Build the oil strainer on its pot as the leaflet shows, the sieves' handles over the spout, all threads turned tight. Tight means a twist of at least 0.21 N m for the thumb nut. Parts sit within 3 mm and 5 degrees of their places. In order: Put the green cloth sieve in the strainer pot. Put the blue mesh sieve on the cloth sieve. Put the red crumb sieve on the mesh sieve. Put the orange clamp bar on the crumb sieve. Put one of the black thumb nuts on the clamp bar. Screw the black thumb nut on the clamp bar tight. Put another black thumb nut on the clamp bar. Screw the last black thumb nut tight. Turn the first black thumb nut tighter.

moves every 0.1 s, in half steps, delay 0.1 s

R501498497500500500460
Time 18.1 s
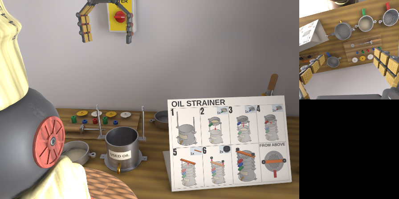C526 R466525407500600500403500524132e460424307

R492510490500500500460
R478530483500500500460
R461556473500518500500
R447580466501548502500
R440598460503572501500
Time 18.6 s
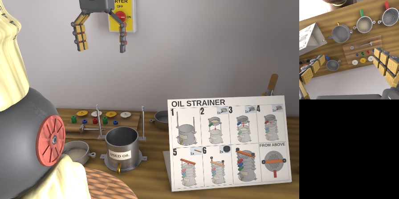C526 R461532405500600500404500528131e459424307

R440604460503582501460
R440606460501586502460
R439606463501586502460
R439606463501586502460
R440606460503586501460
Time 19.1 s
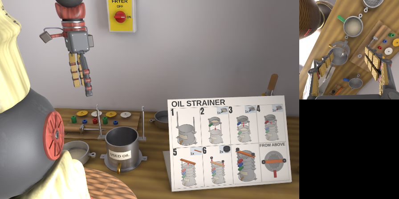C526 R444562395501600500453501588087e456427312

R440606460503586501460
R440606460502586504460
R439606463502586504468
R441608462501586502500
R441606464501578502500
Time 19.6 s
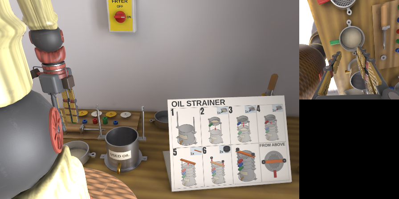C526 R428590386501600500528500596041e447435326

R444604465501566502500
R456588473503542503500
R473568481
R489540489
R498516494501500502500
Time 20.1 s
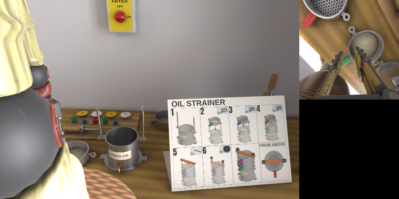C526 R416614379501600500563499578032e435448340

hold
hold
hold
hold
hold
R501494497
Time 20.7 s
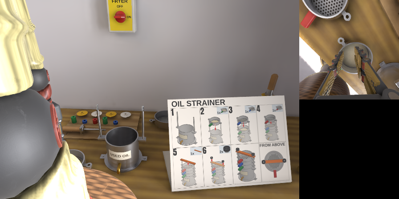C526 R416615379500600500563500578032e434449341

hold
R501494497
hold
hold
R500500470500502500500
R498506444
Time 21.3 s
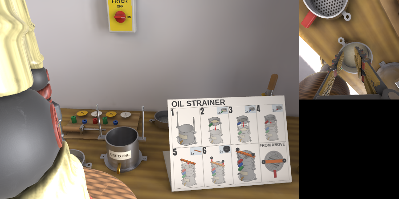C526 R416614379500600500563500578032e434449341

R499526435498504501500
R499546446
R502552469
R502542488
R501520497
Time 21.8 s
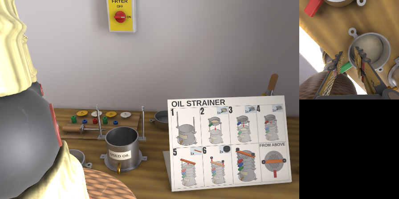C526 R415622367500600499565500576032e429453342

hold
hold
hold
hold
R500498500500500500468
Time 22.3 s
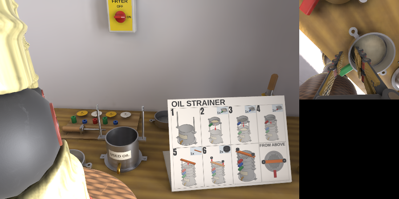C526 R416626366500600499565501576032e428455343

hold
hold
hold
hold
hold
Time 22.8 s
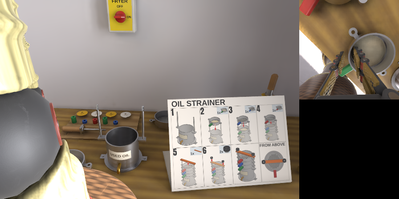C526 R415626367500600499565501576022e428455344

hold
hold
hold
hold
R501480497
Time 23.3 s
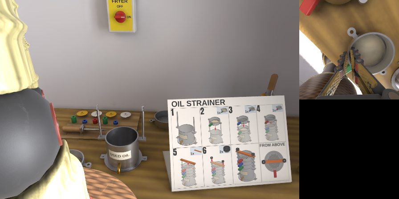C526 R415626366500600499565501576007e428455344

R501452497
R502416499503496501500
R504386498502488499500
R504368498502482499500
R504362500499480498500
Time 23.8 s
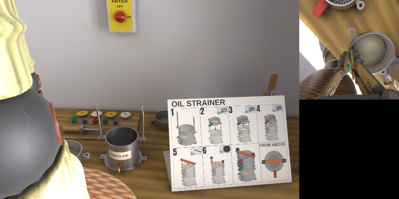C526 R416611366499600500562500578007e435444332

R511364500499482498500
R520364500499484498500
R534368499499486498500
R551374498501492497500
R576394496501500497500
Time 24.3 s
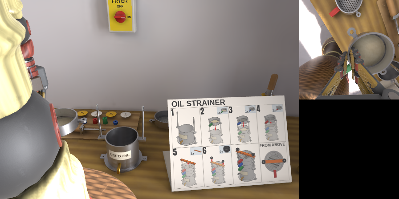C526 R418580366500600501550500586007e451428305

R602420494501508497500
R620450495499516498500
R628478496500520496500
R613504496500520496500
R585526495500516496500
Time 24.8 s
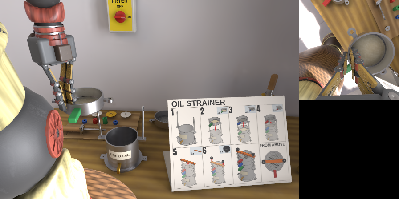C526 R445560365499600501556500583007e460425284

R549534497500512496500
R521528498
R506516498
hold
R503498497
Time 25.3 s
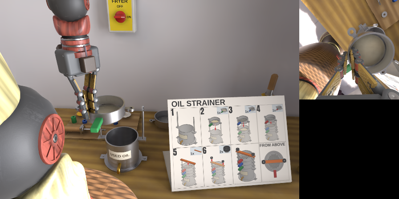C526 R457566365501600501563499577007e459426288

hold
hold
hold
R512498519
R522500541499502498500
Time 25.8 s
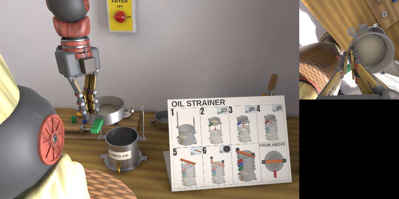C526 R457567365501600501563499577007e459426288

R531500558499504498500
R533502564500504500500
R531502552502504499500
R522504536
R511502517
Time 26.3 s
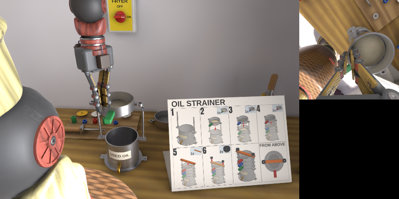C526 R463568379501600499565500576007e459427303

R503498503502500499500
hold
hold
R504500498
R504504498499500503500
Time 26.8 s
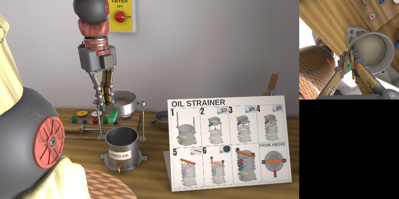C526 R465569381501600500566499575007e460427305

R501506497
R501504497
R501506497
R501508497
R501512497
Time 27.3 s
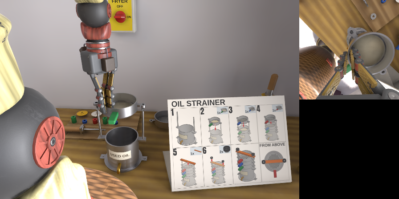C526 R465571381500600499566500575007e460428308

R501514497
R501520497
R503520497
R503512497
hold
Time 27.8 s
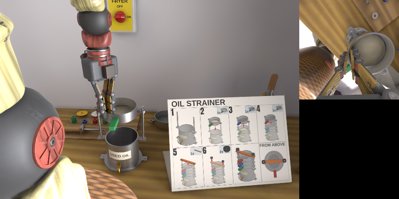C526 R465576381500600500566500576007e460429312

hold
hold
hold
R502518499
R500544500
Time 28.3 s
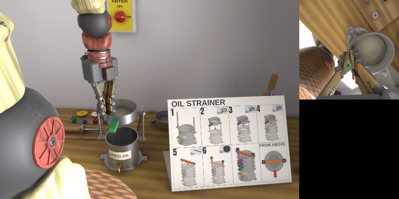C526 R465577381500600500566500575007e460429312

R499564498
R501570497
R501568497
R501558497
R500542496
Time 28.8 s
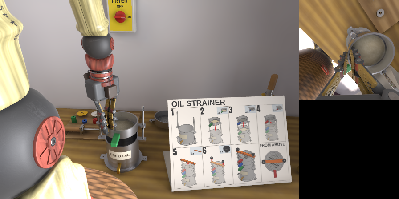C526 R465593381500600499566501575007e461435326

R500524496
R501510497
R501500497502500499500
hold
hold
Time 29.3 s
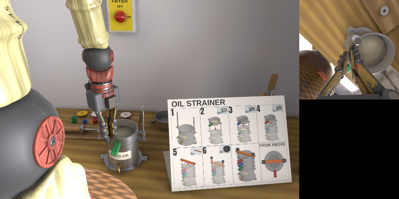C526 R465600381501600500566500575007e461439332

R501500497501500502525
hold
hold
hold
R501498497
hold
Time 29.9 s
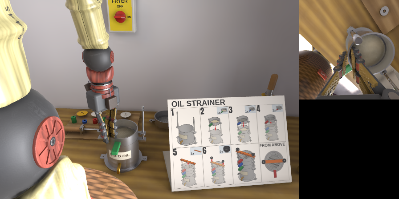C526 R465600381501600500566500575011e461439332

hold
hold
R501492497
R501472497
R503450501
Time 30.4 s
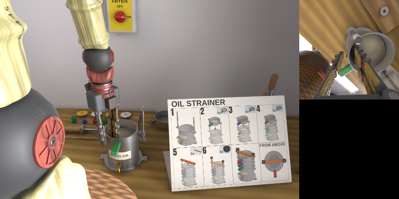C526 R465600381500600500566500575032e461438331

R515444515500504500500
R531458532498506501500
R552478563498506501500
R567496582
R576506594500498500500
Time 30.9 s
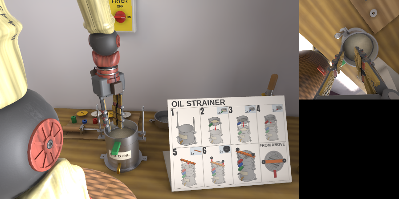C526 R470590388500600500568500573032e463436328

R579512595502492499500
R581516594502488499500
R581518594501488497500
R581520594501488497500
R579526595504486498500
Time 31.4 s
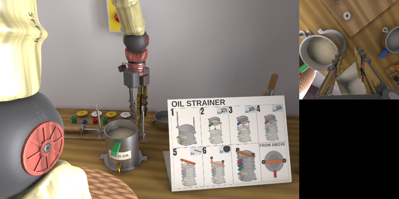C526 R491594413499600499563501577032e473445347

R577532596504484498500
R575540590502484499500
R567550582502484499500
R559562568504486498500
R536562544504490498500
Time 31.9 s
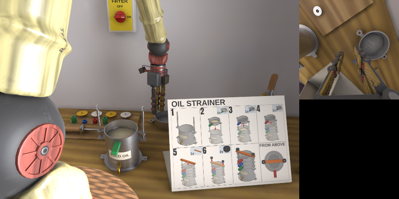C526 R510603437499600499552502585032e485462365

R516550517
R503528501
hold
hold
hold
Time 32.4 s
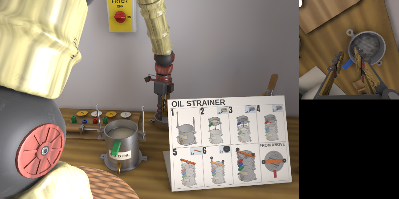C526 R515614443500600500549500587032e489471372

R498524501
R499550503
R498558501
R500542500
R499520498
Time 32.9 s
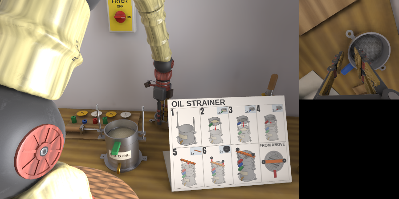C526 R515623444500600500549500587032e490477375

hold
R499496498
hold
hold
hold
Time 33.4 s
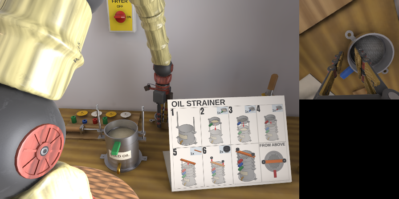C526 R515626444500600500549500587032e490479376

R501496497499500498468
hold
R499496498500500500500
hold
hold
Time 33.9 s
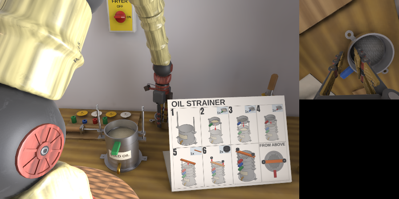C526 R515626444500600500549500587025e490479376

hold
hold
hold
hold
hold
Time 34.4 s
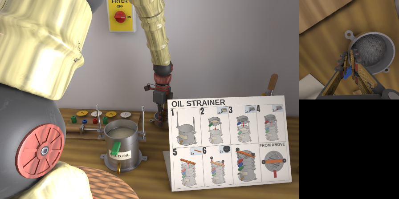C526 R515626444500600500549500587007e490479376

R498482496
R496454495
R476422490502502499500
R448402481502506499500
R421400466500508500500
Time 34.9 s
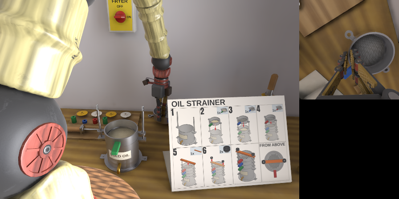C526 R512616442500600500550499587006e488473373

R407408459500508500500
R402418452500508500500
R401422446500508500500
R406424437499508503500
R414424425499510503500
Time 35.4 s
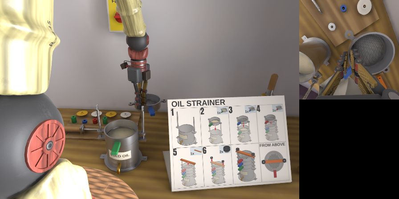C526 R488594431501600501556498583006e473452358

R425426414501510502500
R434428404500512500500
R445430395498514501500
R457432388498516501500
R467436386499518503500
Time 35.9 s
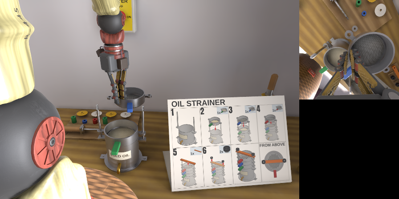C526 R470576408501600502565498576006e463436333

R475440385498518501500
R483454399498514501500
R490474424
R493494453
R498508479
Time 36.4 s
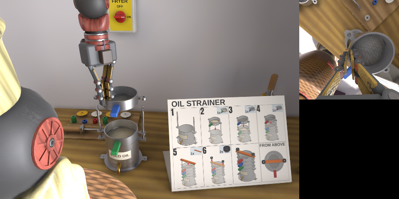C526 R464566383501600502573498569006e460427305

R500512496
hold
hold
hold
R502494495502500499500
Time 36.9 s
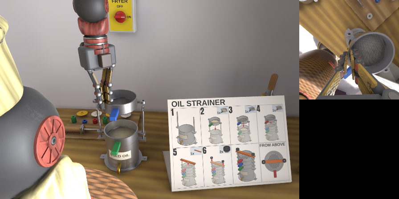C526 R464568382501600501572499569006e459428304

R501500497501502497500
R499506498499506498500
R499508498499508498500
R502506499
R501506497
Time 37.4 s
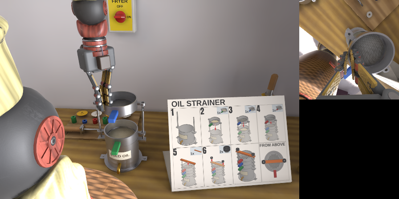C526 R463570382502600501575498566006e459428306

R500510496
R501514497
R502516499
R501518497
R501520497
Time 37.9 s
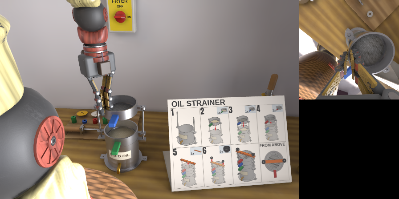C526 R463573382502600501575498566006e459429309

R501516497
hold
hold
hold
R503496497
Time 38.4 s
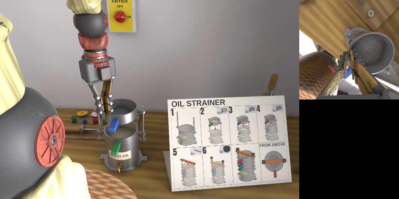C526 R463577382502600501575498566006e459430312

hold
R503496497
R503496497
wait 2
R503518497
R501542497
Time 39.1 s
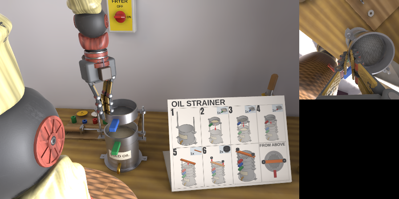C526 R464577382502600501575498566006e460430311

R501558497
R501556497
R501542497
R501524497
R500508496
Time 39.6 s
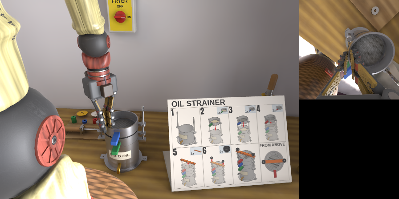C526 R464590382502600501575498566006e460435322

hold
hold
R503498497500500500525
hold
hold
hold
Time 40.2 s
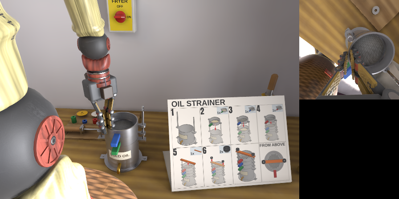C526 R464592382502600501575498566006e460435323

hold
R501498497
hold
hold
hold
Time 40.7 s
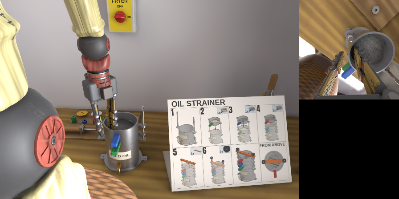C526 R464592382502600501575498566030e460435323

hold
R501492497
R501466497
R501434497501496502500
R502398499501476502500
R499376498498454501500
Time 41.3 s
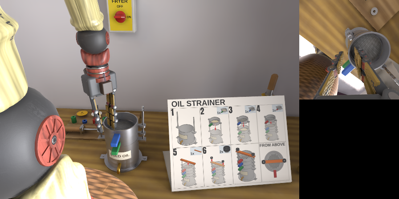C526 R463588382502600501575498566032e460433318

R486376502497432499500
R464398508497416499500
R438448517498404501500
R417496524498398501500
R405538527496392502500
